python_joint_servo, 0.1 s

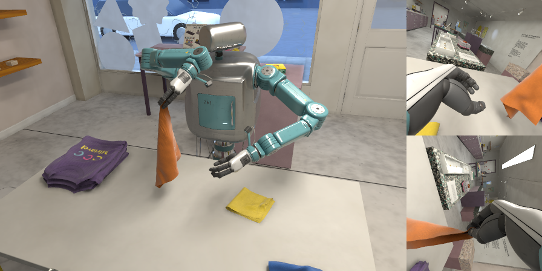R joints 124 2 -90 77 52 -106 43, 584 -56 1216, 24 -64 -73, 97 16 18, 0, tips 13 46 122, 22 53 125, 4 53 124. L joints 66 54 -70 96 105 -18 38, 584 133 977, 1 -91 -42, -100 -1 0, 30, tips 15 -24 124, 21 -69 126, 4 -69 125. Torso joints 278. Base. Camera 1458 420 1618, -82 -31 -48, -33 94 -4
right.servo_j([2.168, 0.030, -1.573, 1.343, 0.914, -1.847, 0.742])
right.gripper.move(0.000)
right.move_thumb(0.013, 0.046, 0.122)
right.move_index(0.022, 0.053, 0.125)
right.move_middle(0.004, 0.053, 0.124)
left.servo_j([1.152, 0.941, -1.214, 1.671, 1.826, -0.319, 0.669])
left.gripper.move(0.030)
left.move_thumb(0.015, -0.024, 0.124)
left.move_index(0.021, -0.069, 0.126)
left.move_middle(0.004, -0.069, 0.125)
torso.move(0.278)
base.move(0.000, 0.000, 0.000)

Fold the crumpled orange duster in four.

right.move_thumb(0.019, 0.072, 0.107)
right.move_index(0.019, 0.032, 0.115)
right.move_middle(0.005, 0.043, 0.120)
left.move_thumb(0.015, -0.025, 0.124)
left.move_index(0.021, -0.069, 0.125)
